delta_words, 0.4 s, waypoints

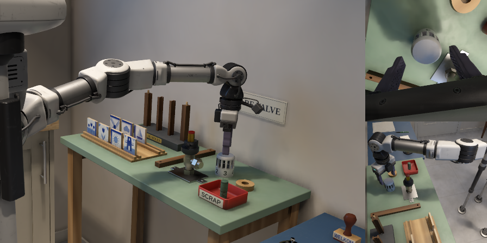R 164 429 1335, 0 100 -1, -17 -1 -98, 76. Camera 521, 2 26 97, 100 -6 0

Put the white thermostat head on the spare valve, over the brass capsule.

R left 1 down 65 tipaway 0
